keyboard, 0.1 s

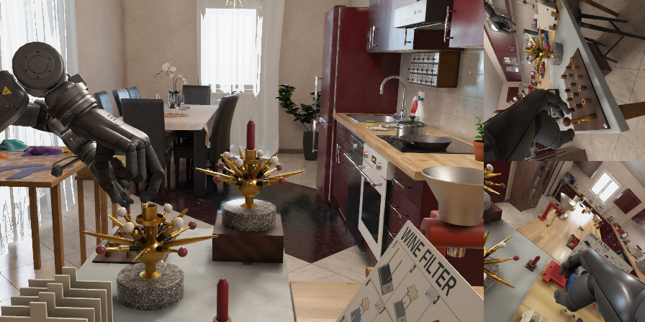R -168 209 750, 9 100 0, 100 -9 1, 30, tips 15 25 124, 24 69 126, 6 70 125, -10 40 66, -22 39 59. L -312 392 1339, 60 77 23, -36 1 93, 28, tips 15 -25 125, 24 -68 126, 6 -68 126, -10 -40 66, -22 -39 60. Base. Camera 1391, 0 20 98, 100 -2 0

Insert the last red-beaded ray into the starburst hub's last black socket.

R> x1 L> q1 x9 thumb 0 -7 0 index 1 9 0 middle 0 5 0
